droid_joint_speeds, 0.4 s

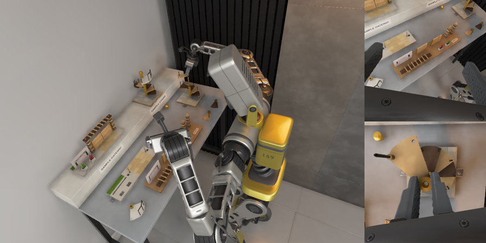R joints 99 60 -86 69 -89 81 -1, 571 -424 218, 35 7 -93, 20 -98 0, 16. L joints 55 103 13 108 -39 92 -6, 250 313 510, 59 -56 -58, -72 -70 -6, 110. Torso joints 422. Base. Camera -150 780 1153, 41 -59 -70, -88 -46 -12

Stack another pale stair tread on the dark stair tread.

[-0.09, 0.02, -0.01, 0.02, -0.01, -0.10, 0.00, 1.00, 0.00, 0.00, 0.00, 0.00, 0.00, 0.00, 0.00, 0.00, 0.000, 0.000, 0.000, 0.000]
